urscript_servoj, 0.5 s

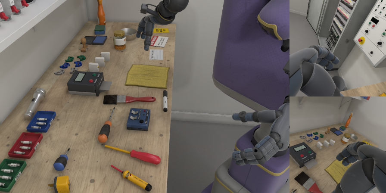R joints -50 132 21 140 75 -88 -154, 289 -402 1208, 28 -16 -95, -46 -89 1, 83, tips 17 -11 104, 26 92 107, 7 92 107. L joints 3 13 -35 132 -13 -74 107, 413 72 1197, 49 -71 -51, -74 -64 20, 83, tips 17 11 104, 26 -92 107, 7 -92 107. Torso joints 597. Camera 804 256 1574, -50 -64 -58, -78 62 0
servoj([-0.8670, 2.3059, 0.3613, 2.4506, 1.3077, -1.5441, -2.6917]) # right
rq_move(0) # right
set_thumb([0.017, -0.011, 0.104]) # right
set_index([0.026, 0.092, 0.107]) # right
set_middle([0.007, 0.092, 0.107]) # right
servoj([0.0596, 0.2326, -0.6142, 2.3095, -0.2245, -1.2914, 1.8668]) # left
rq_move(0) # left
set_thumb([0.017, 0.011, 0.104]) # left
set_index([0.026, -0.092, 0.107]) # left
set_middle([0.007, -0.092, 0.107]) # left
set_torso([0.597])

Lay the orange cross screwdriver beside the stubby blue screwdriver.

servoj([-0.8085, 2.4198, 0.2606, 2.4587, 1.3301, -1.4172, -2.6504]) # right
servoj([0.0520, 0.2353, -0.6150, 2.3156, -0.2326, -1.2833, 1.8675]) # left
set_torso([0.546])
